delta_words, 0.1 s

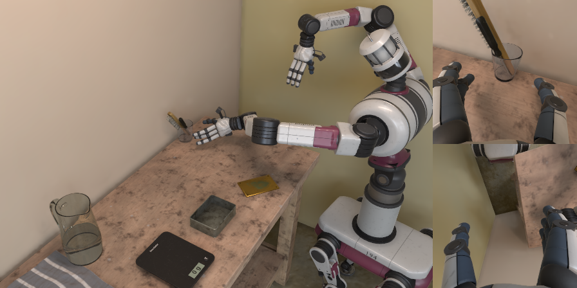R 375 841 1698, 0 100 0, -67 0 -74, 126, tips 0 -75 145, 23 74 147, 0 74 147, -23 74 147. L -68 1073 1632, -91 34 24, 26 0 97, 111, tips 0 65 147, 23 -81 144, 0 -64 148, -23 -80 144. Camera 1144, 0 58 82, 100 0 0

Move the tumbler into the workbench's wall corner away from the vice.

L right 0 open 15t500511498i500507503m500490499r500506503
